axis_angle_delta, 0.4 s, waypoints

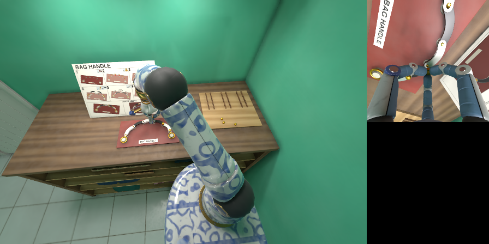R 505 266 47, 0 0 -100, 100 0 0, 8, tips 0 -11 132, 11 6 132, -11 6 133. Base. Head -6 56. Camera 11 144 711, 56 -6 -82, -10 -99 0

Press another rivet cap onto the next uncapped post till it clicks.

position: 0.0 -0.1 -0.2; rotation: 0.78 -0.62 0.09 0.2; gripper: 0.0; thumb: 0.0 0.4 -0.3; index: -0.7 -0.5 -0.6; middle: 0.7 -0.3 -0.5
